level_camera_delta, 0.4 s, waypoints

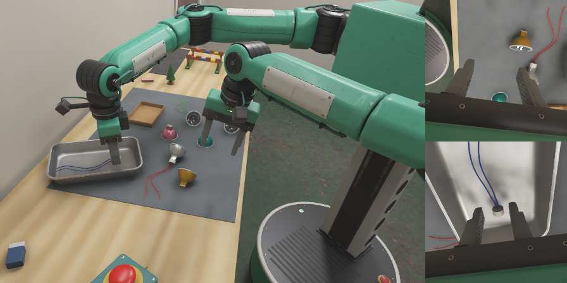R -197 505 632, 8 100 3, -31 0 95, 36. L 58 416 585, -15 99 4, -97 -16 19, 62. Camera 538, 6 57 82, 100 -10 0

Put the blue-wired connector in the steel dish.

R499421500500500500500 L500500500
